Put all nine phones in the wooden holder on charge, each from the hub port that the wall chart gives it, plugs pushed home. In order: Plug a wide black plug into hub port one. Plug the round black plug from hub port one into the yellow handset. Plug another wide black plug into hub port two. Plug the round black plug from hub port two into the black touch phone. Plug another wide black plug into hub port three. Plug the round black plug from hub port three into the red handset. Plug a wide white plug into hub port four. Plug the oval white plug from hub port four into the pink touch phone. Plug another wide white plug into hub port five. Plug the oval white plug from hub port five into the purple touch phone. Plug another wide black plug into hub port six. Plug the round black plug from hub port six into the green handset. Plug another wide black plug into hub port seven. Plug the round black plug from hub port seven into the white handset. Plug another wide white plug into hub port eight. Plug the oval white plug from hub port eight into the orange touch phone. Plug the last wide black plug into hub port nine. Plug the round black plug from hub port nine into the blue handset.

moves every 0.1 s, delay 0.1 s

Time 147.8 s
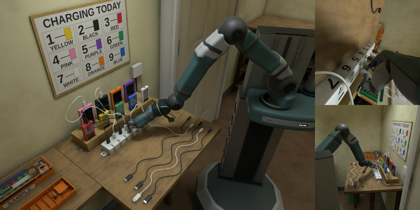C536 R474674455430549552443505418004t518531607i518556610m507545563e572569456

Rt501507496i503488493
hold
hold
R499500501
R500498501
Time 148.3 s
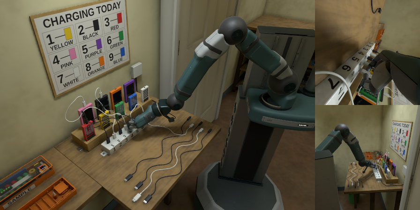C536 R474674455430549552443505418004t518532607i518556610m507545563e572569456

R500495501
R499494501t500505496i502489493
Rt499502497i502491495
R500499500i502492495
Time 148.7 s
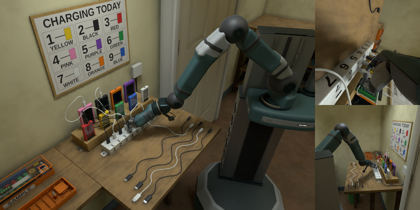C536 R473673455430549552443505418004t519532607i518556610m507545563e573568456

Rm500500501
Rt499502498
hold
R500500500500500501500
